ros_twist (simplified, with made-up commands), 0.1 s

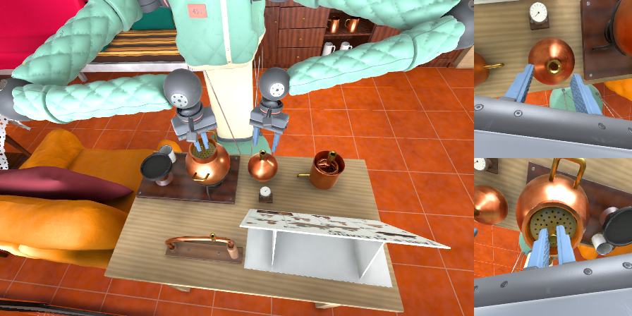R 593 -15 233, 1 1 -100, 40 -92 0, 13. L 542 180 165, 27 -12 -96, -41 -91 0, 56. Camera 1022 148 762, -58 -8 -81, -3 100 -8

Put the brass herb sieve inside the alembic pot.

right_twist: {linear: {x: 0.002, y: 0.006, z: -0.027}, angular: {x: 0.00, y: 0.00, z: 0.00}}
right_gripper: {position: 0.006}
left_twist: {linear: {x: 0.000, y: 0.000, z: 0.000}, angular: {x: 0.00, y: 0.00, z: 0.00}}
left_gripper: {position: 0.056}
